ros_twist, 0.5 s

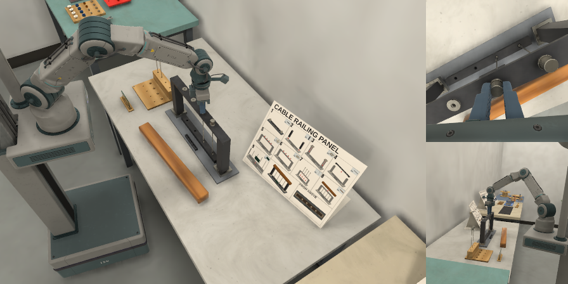R 608 -139 242, 0 0 -100, -16 -99 0, 16. Base. Camera 350 -1079 1220, 19 60 -77, 95 -31 0

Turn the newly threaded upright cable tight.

twist: {linear: {x: 0.001, y: 0.002, z: 0.001}, angular: {x: 0.00, y: 0.00, z: -1.14}}
gripper: {position: 0.007}
cmd_vel: {linear: {x: 0.000, y: 0.000}, angular: {z: 0.000}}
